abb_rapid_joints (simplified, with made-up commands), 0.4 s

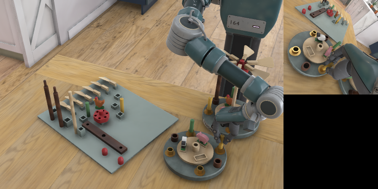R joints 87 -4 -105 68 -91 114 -3, 503 57 76, 2 -4 -100, -24 -97 4, 3, tips 14 37 124, 24 54 125, 6 56 125, -10 43 56, -22 42 51. Torso joints 636. Base. Camera 1322 143 869, -72 -32 -62, -40 92 0
MoveAbsJ [87.0,-4.5,-105.0,68.3,-91.1,114.1,-2.9], v10, fine, tool0;
g_MoveTo 3.0;
Set_thumb [14.1,37.0,124.1];
Set_index [24.3,54.4,125.3];
Set_middle [5.8,55.6,125.0];
Set_ring [-10.2,42.7,55.7];
Set_little [-22.0,41.6,51.0];
Set_torso [636.3];
Set_base [0.0,0.0,0.0];

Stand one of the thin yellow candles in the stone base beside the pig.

MoveAbsJ [85.4,-4.5,-103.8,67.9,-93.1,114.9,-3.0], v20, fine, tool0;
g_MoveTo 0.0;
Set_thumb [15.2,41.0,123.1];
Set_index [23.5,51.3,124.2];
Set_middle [5.8,53.6,123.9];
Set_ring [-10.6,42.2,56.2];
Set_little [-21.3,40.8,51.9];
Set_torso [638.1];
Set_base [-0.1,-0.1,0.0];
